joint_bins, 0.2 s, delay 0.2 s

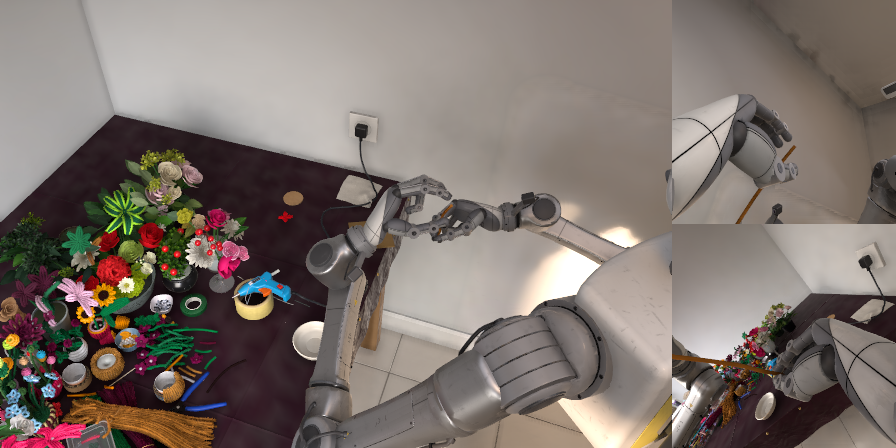R joints 19 25 -29 99 -92 36 -153, 529 47 212, -24 95 -21, 97 24 -1, 0, tips 18 44 133, 25 58 135, 7 58 134, -11 47 60. L joints 14 39 -22 110 -19 56 126, 434 128 408, -44 -90 2, -49 22 -84, 32, tips 15 -26 134, 26 -75 135, 7 -75 135, -11 -43 71. Torso joints 741. Camera -210 648 1176, 64 -30 -71, -42 -91 0

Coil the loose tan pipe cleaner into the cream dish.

128 128 128 128 128 128 128 0 128 128 128 128 128 128 128 128 128 128 128 128 127 128 128 130 125 123 127 58 128 126 128 128 129 128 128 129 128 128 128 128 128
